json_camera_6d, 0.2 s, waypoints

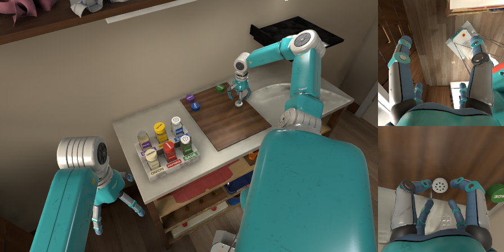R 260 -149 1240, 6 66 75, 3 -75 66, 50, tips 0 -32 123, 32 0 123, 0 32 123, -32 0 123. L -185 194 603, 5 66 75, 36 -71 60, 126, tips 0 73 123, 73 0 123, 0 -73 123, -73 0 123. Base. Camera 1659, -5 -66 -75
{"right": {"position": [0.260, -0.149, 1.240], "rotation": [-0.998, 0.019, 0.065, 0.029, -0.752, 0.658], "gripper": 0.050, "thumb": [0.000, -0.032, 0.123], "index": [0.032, 0.000, 0.123], "middle": [0.000, 0.032, 0.123], "ring": [-0.032, 0.000, 0.123]}, "left": {"position": [-0.185, 0.194, 0.603], "rotation": [-0.930, -0.241, 0.277, 0.364, -0.710, 0.603], "gripper": 0.126, "thumb": [0.000, 0.073, 0.123], "index": [0.073, 0.000, 0.123], "middle": [0.000, -0.073, 0.123], "ring": [-0.073, 0.000, 0.123]}, "base": [0.000, 0.000, 0.000]}

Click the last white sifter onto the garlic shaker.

{"right": {"position": [0.261, -0.146, 1.242], "rotation": [-0.998, 0.019, 0.065, 0.028, -0.752, 0.658], "gripper": 0.051, "thumb": [0.000, -0.031, 0.123], "index": [0.032, 0.000, 0.123], "middle": [0.000, 0.032, 0.123], "ring": [-0.031, 0.000, 0.123]}, "left": {"position": [-0.185, 0.194, 0.603], "rotation": [-0.930, -0.241, 0.277, 0.364, -0.710, 0.603], "gripper": 0.126, "thumb": [0.000, 0.073, 0.123], "index": [0.073, 0.000, 0.123], "middle": [0.000, -0.073, 0.123], "ring": [-0.073, 0.000, 0.123]}, "base": [0.000, 0.000, 0.000]}
